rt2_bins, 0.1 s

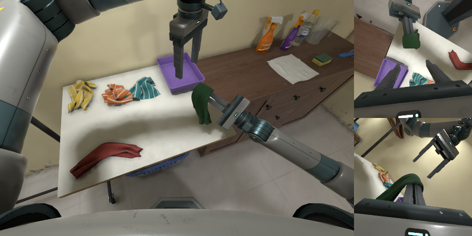R 540 -93 1010, 54 80 24, 56 -56 61, 4. L 578 -36 1091, 0 0 -100, -83 56 0, 89. Base. Head 0 56. Camera 126 -2 1444, 56 0 -83, 0 -100 0

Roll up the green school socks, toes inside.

0 128 128 127 134 140 132 254 128 128 128 128 128 128 77 128 128 128 128 128
